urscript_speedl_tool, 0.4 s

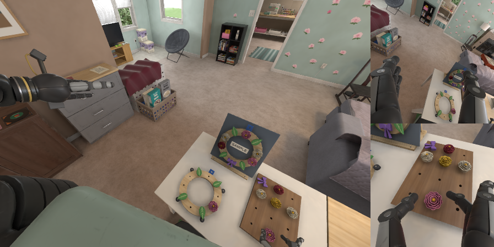R 395 769 31, 27 65 71, 96 -11 -26, 58, tips 0 -39 145, 23 98 133, 0 37 146, -23 102 129. L -304 243 395, 50 42 76, 86 -34 -37, 126, tips 0 76 145, 23 -74 147, 0 -74 147, -23 -74 147. Base. Camera 860, 0 73 68, 100 0 0

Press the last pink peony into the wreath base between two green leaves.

speedl(in_tool([-0.028, 0.012, 0.024, -0.03, -0.01, 0.05]), a=5) # right
rq_move(137) # right
set_thumb([0.000, 0.000, 0.000]) # right
set_index([0.000, 0.000, 0.000]) # right
set_middle([0.000, 0.000, 0.000]) # right
set_ring([0.000, 0.000, 0.000]) # right
speedl(in_tool([0.000, 0.001, 0.000, 0.00, 0.00, 0.00]), a=5) # left
rq_move(0) # left
set_thumb([0.000, 0.000, 0.000]) # left
set_index([0.000, 0.000, 0.000]) # left
set_middle([0.000, 0.000, 0.000]) # left
set_ring([0.000, 0.000, 0.000]) # left
set_base([0.000, 0.000, 0.000])
